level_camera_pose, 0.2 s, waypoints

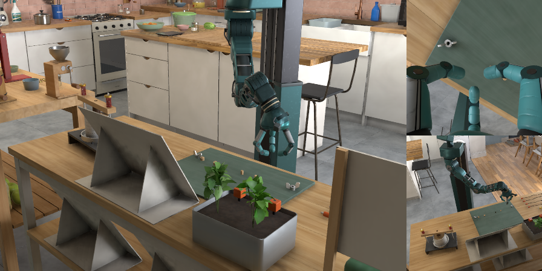R 233 596 1451, -1 100 -6, -83 3 55, 34, tips 0 -25 137, 22 13 136, -22 12 137. Base. Camera 713, 0 34 94, 100 0 0
R558649613499600494417503555034t500500500i500500500m500500500 B500500500

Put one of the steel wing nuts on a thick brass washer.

R569653606501600494413504549034t500500501
